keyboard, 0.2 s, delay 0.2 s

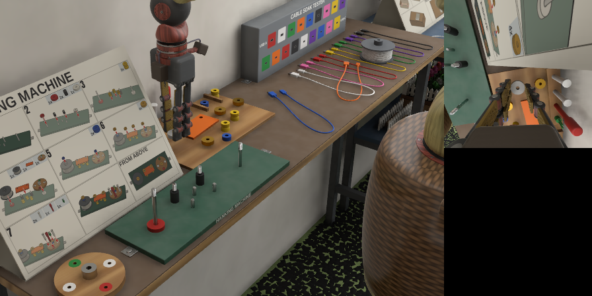R -107 691 1275, -1 100 1, -72 -1 70, 31. Base. Camera 761, 0 51 86, 100 0 0

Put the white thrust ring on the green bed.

> x31
